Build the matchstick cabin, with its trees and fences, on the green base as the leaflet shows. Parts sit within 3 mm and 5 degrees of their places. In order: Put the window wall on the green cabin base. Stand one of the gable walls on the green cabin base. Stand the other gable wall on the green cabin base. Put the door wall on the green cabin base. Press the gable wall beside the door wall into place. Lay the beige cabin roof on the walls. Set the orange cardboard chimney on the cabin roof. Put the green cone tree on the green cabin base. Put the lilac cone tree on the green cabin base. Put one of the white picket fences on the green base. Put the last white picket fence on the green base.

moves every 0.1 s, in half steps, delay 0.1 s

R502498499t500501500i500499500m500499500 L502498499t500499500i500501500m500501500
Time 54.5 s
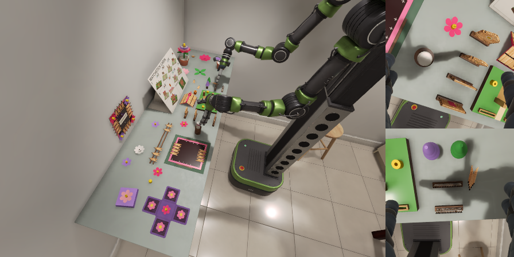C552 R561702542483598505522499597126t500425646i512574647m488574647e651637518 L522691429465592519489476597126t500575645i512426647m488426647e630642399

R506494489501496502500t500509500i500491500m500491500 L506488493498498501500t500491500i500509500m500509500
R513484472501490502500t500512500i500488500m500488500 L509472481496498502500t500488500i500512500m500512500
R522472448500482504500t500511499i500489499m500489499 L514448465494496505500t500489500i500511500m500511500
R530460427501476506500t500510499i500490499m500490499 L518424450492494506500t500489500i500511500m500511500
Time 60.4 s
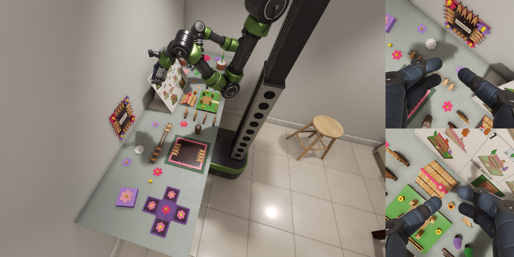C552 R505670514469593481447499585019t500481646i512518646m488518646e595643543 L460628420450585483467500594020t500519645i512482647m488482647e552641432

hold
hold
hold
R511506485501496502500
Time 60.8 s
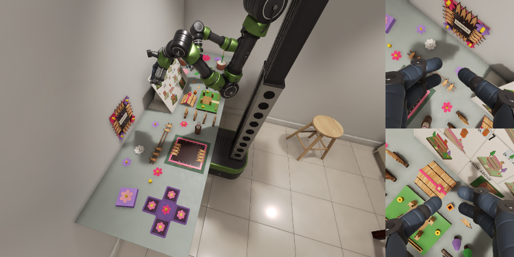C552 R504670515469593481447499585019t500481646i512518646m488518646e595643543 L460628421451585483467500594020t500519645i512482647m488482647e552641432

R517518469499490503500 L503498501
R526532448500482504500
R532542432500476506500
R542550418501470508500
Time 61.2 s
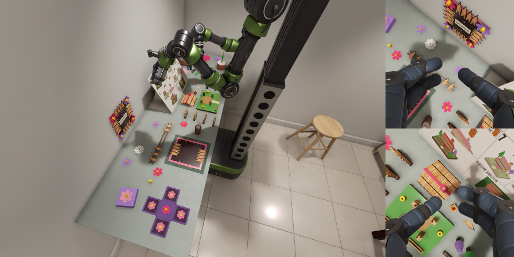C552 R507674509469593479441498581019t500481646i512518646m488518646e598643543 L460628421451585483467500594020t500519645i512482647m488482647e552641432

R547556409499468509500
R549558404498466510500
R549558404498466510500
R549558404497466508500
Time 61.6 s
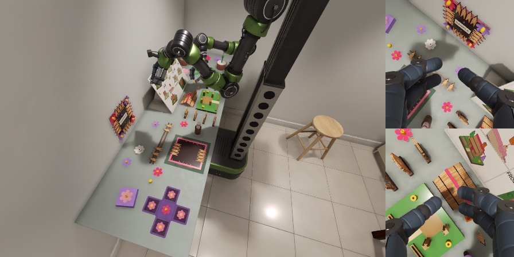C552 R514683493468591473427495569019t500481646i512518646m488518646e601643544 L460628421451585483467500594020t500519645i512482647m488482647e552641432

R547558405497466508500
R546558403497466508500
R547558405495466509500
R547558405495466509500
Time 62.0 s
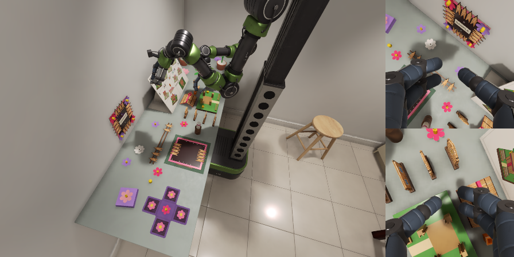C552 R521693476470589466416492553020t500481646i512518646m488518646e600643544 L460628421451585483467500594020t500519645i512482647m488482647e552641432

R548558406495466509500
R545554410497468508500
R540550418496470506500
R532538437495476504500
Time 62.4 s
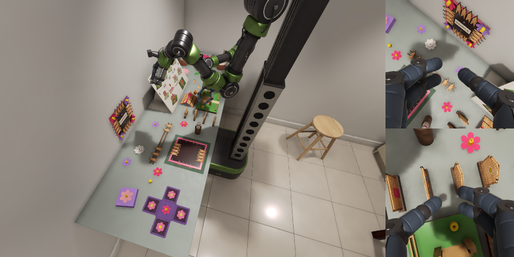C552 R529703460473587459407488536020t500481646i512518646m488518646e595643541 L460628420451585483467500594020t500519645i512482647m488482647e552641432

R524528453495482504500
R515514474
hold
hold
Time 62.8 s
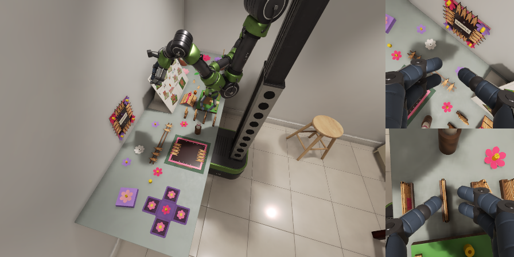C552 R533708452475586455405487527020t500481646i512518646m488518646e593643539 L460628420451585483467500594020t500519645i512482647m488482647e552641432

hold
hold
hold
R504518498
R505536496502498499500
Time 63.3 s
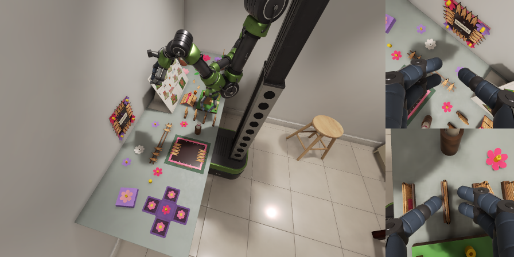C552 R533708452475586455405487527020t500481646i512518646m488518646e593643539 L460628420451585483467500594020t500519645i512482647m488482647e552641432

R505562496
R503574497
R502566499
R503546501
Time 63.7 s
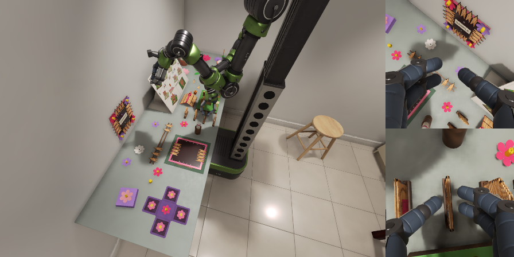C552 R533720451476586455404487526020t500481646i512518646m488518646e590642536 L460628420451585483467500594020t500519645i512482647m488482647e552641432

R501524502
R501512502
hold
hold
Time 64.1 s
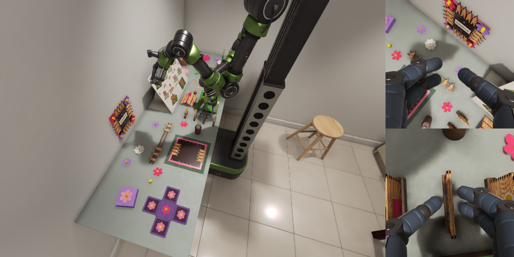C552 R533723451476586455404487526020t500481646i512518646m488518646e589642535 L460628420451585483467500594020t500519645i512482647m488482647e552641432

hold
Rt500505500i500495500m500495500
hold
Rt500505500i500495500m500495500
Rt500505500i500495500m500495500
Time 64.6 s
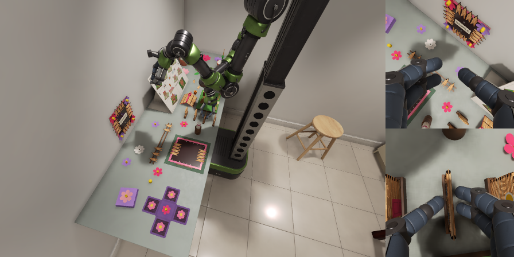C552 R533723451476586455404487526011t500486646i512514647m488514647e589642535 L460628420451585483467500594020t500519645i512482647m488482647e552641432

Rt500505500i500495500m500495500
Rt500505500i500495500m500495500
Rt500506500i500495500m500495500
Rt500500499i500500499m500495500
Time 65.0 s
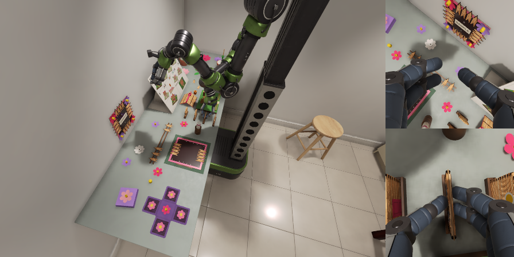C552 R533723451476586455404487526002t500490646i512510647m488509647e589642535 L460628420451585483467500594020t500519645i512482647m488482647e552641432

Rt500507497i500494498m500495498
R503500501t500518490i500486493m500487493
Rt500528483i500478489m500480489
Rt500529482i500477488m500478488
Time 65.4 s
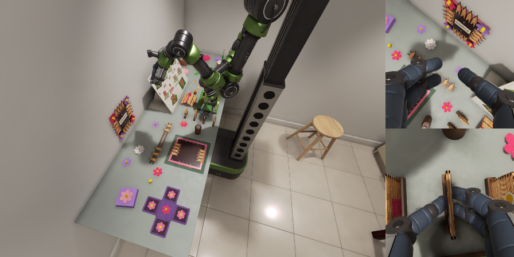C552 R533723451476586455404487526000t500492645i512509646m488507646e589642535 L460628420451585483467500594020t500519645i512482647m488482647e552641432

R503496501t500527483m500478488
R503492501
R503484501
R503476501
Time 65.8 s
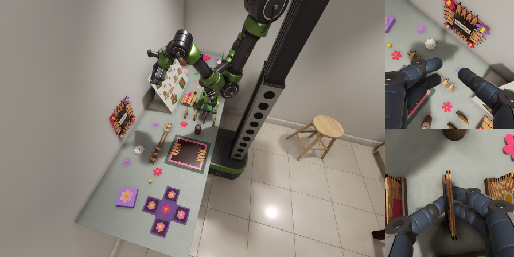C552 R533722451476586455404487526000t500492644i512509646m488507646e590642535 L460628420451585483467500594020t500519645i512482647m488482647e552641432

R501466502
R495454504
R485448506
R472448510
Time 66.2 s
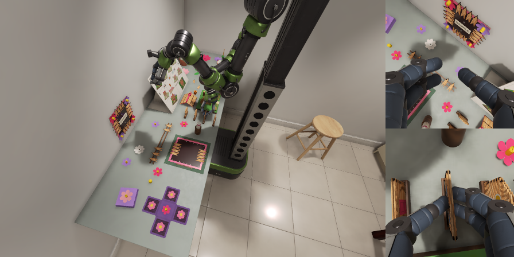C552 R532715452476586455404487526000t500492644i512509646m488507646e591642537 L460628420451585483467500594020t500519645i512482647m488482647e552641432

R464458513
R463470511
R473484509
hold
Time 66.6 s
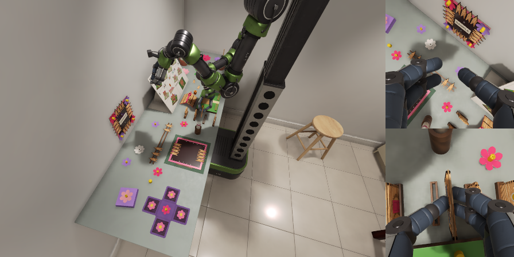C552 R526710453476586455404487526000t500492644i512509646m488507646e589642536 L460628420451585483467500594020t500519645i512482647m488482647e552641432

R497498503
R503498501
hold
hold
R504480509
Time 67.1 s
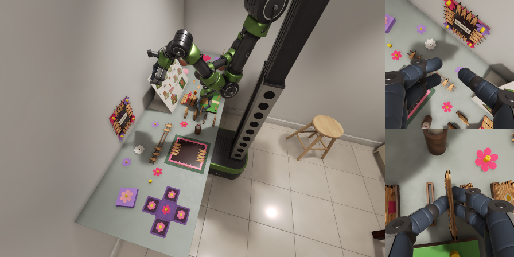C552 R525710453476586455404487526000t500492644i512509646m488507646e588642535 L460628420451585483467500594020t500519645i512482647m488482647e552641432

R505464522
R508460555
R510468587498502501500
R514482616t500526484i500477488m500477487
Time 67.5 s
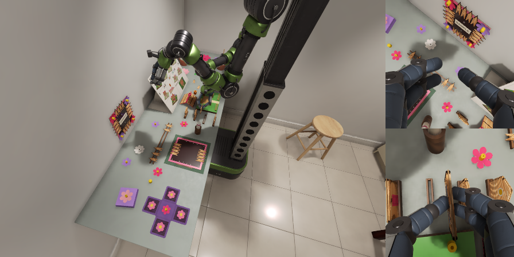C552 R526704461476586455404487526000t500492644i512509646m488507646e593643540 L460628420451585483467500594020t500519645i512482647m488482647e552641432

R517490629
R518498636
R518500636500502500500
R514502628
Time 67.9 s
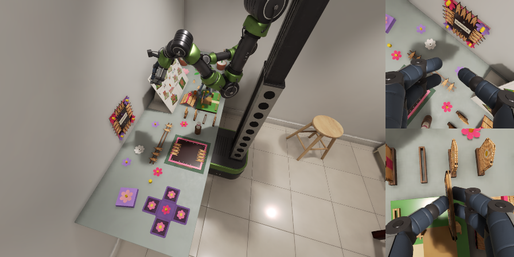C552 R528703483476585454405487527000t500492644i512509646m488507646e605643546 L460628421450585483467500594020t500519645i512482647m488482647e552641432

R514506616500502500500
R510518587
R508526555
R504522526
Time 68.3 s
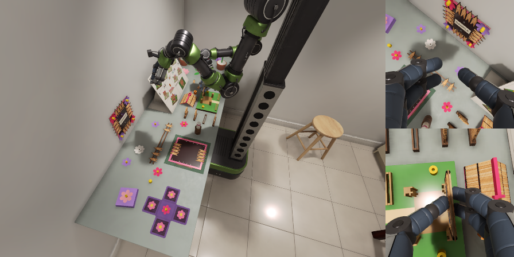C552 R530705499475585454405488528000t500492644i512509646m488507646e611642545 L460628421450585483467500594020t500519645i512482647m488482647e552641432

hold
R502504504
hold
hold
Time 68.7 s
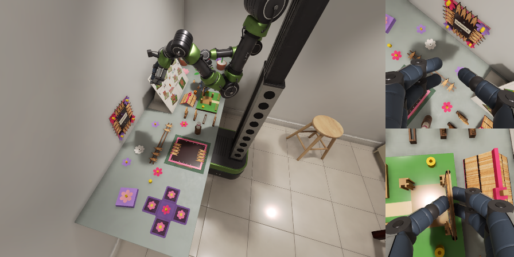C552 R530707501475585454405487528000t500492644i512509646m488507646e611642545 L460628421451585483467500594020t500519645i512482647m488482647e552641432

hold
R503502501
R503506501
R501508502497498499500
R500510500
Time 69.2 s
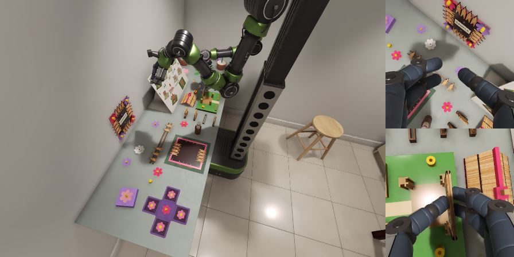C552 R530708501475585454405487528000t500492644i512509646m488507646e611642545 L460628421451585483467500594020t500519645i512482647m488482647e552641432

R500508500
R502508499
R503508501
R503508501
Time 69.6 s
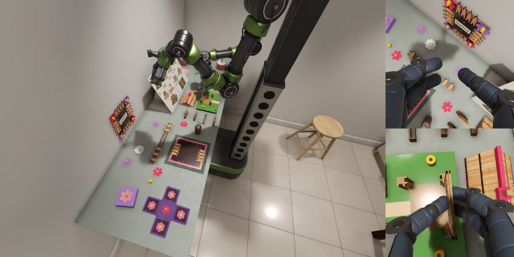C552 R530709501476585453404488527000t500492644i512509646m488507646e610642545 L460628421451585483467500594020t500519645i512482647m488482647e552641432

R503510501
R502510499t500525485i500477487m500477486
R502512499
R502514499
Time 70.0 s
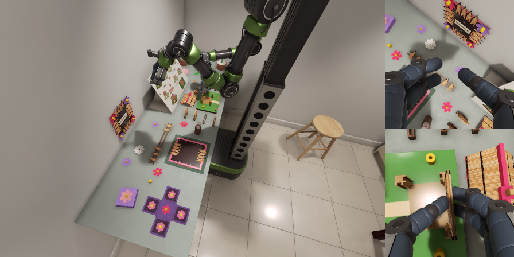C552 R530711501476585453404488527000t500492645i512508646m488507646e610642545 L460628421451585483467500594020t500519645i512482647m488482647e552641432

R503514501
R503514501
R503512501
R503512501
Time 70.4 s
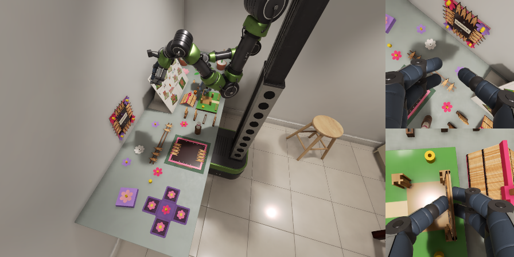C552 R530714501476585453404488527000t500492645i512508646m488507646e609642545 L460628421451585483467500594020t500519645i512482647m488482647e552641432

R503512501
R503514501
R503514501
R502514499
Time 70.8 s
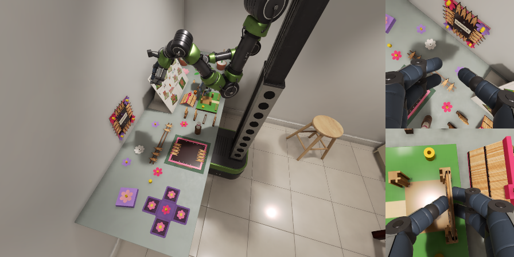C552 R530716501476585453404488527000t500492645i512508646m488507646e608642545 L460628421451585483467500594020t500519645i512482647m488482647e552641432

R502512499
R502512499
R503512501
R503512501
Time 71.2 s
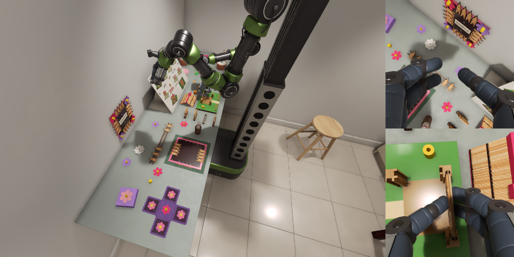C552 R530718501476585453404488527000t500492645i512508646m488507646e608642545 L460628421451585483467500594020t500519645i512482647m488482647e552641432

R503510501
hold
R503504501
hold
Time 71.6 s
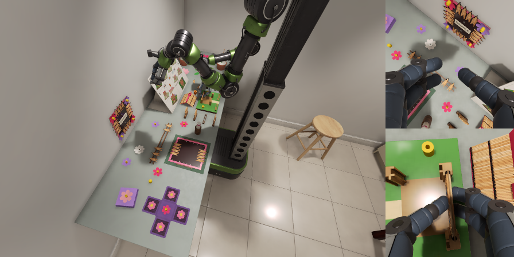C552 R530720501476585453404488527000t500492644i512508646m488507646e607642545 L460628421450585483467500594020t500519645i512482647m488482647e552641432

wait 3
Rt500519490i500482491m500482490
Rt500507497i500494497m500494497
Rt500499500i500501500m500501500
Rt500498500i500502500m500502500
Rt500497500i500503500m500503500
R502500499t500496500i500503500m500503500
Rt500493500i500505500m500506500
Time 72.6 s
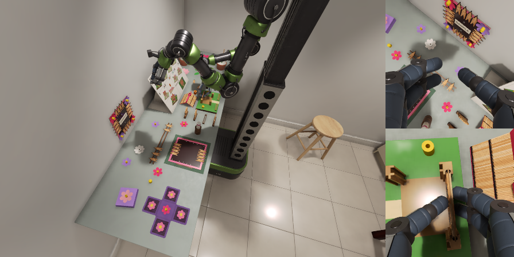C552 R530720501476585453404488527005t500489645i512512646m488511646e607642545 L460628421451585483467500594020t500519645i512482647m488482647e552641432

hold
hold
hold
R503496501
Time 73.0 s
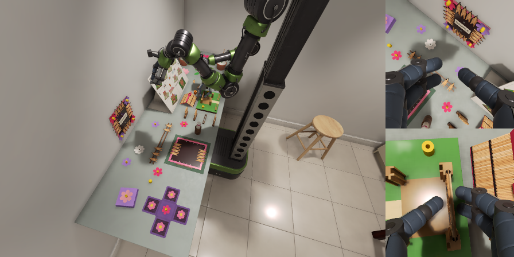C552 R530720501476585453404488527016t500483645i512516646m488516646e607642545 L460628421450585483467500594020t500519645i512482647m488482647e552641432

R501482502
R500464500t500498500i500502500m500502500
R496444486
R491436467
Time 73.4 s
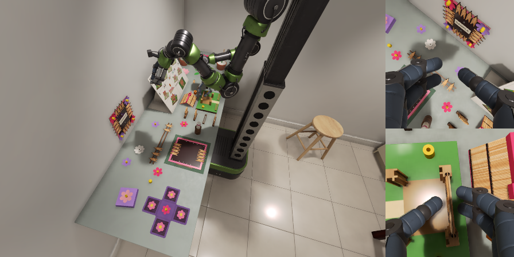C552 R530715500476585453405488527019t500481645i512517646m488517646e608642545 L460628421451585483467500594020t500519645i512482647m488482647e552641432

R482448436501500502500
R473468409
R468484392
R468492386500498500500
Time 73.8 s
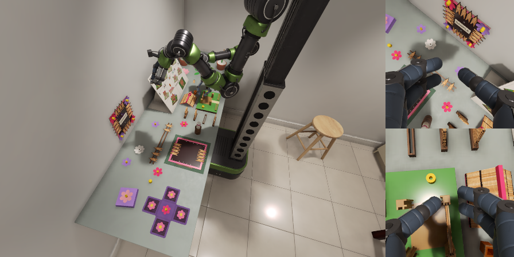C552 R526708487475585454405487527020t500481645i512518646m488518646e603643545 L460628421451585482467500594020t500519645i512482647m488482647e552641432

R467494384
R466494386
R468494392500500500500
R473494403
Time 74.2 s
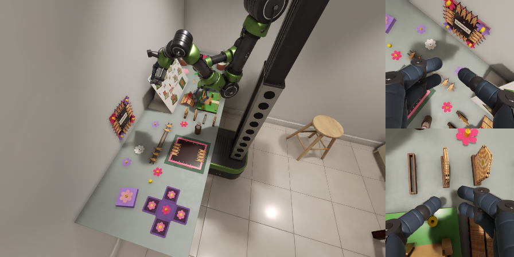C552 R519708468476586454404487526020t500481645i512518646m488518646e591643539 L460628421451585483467500594020t500519645i512482647m488482647e552641432

R478494422
R486496445500500500500
R491496469
hold
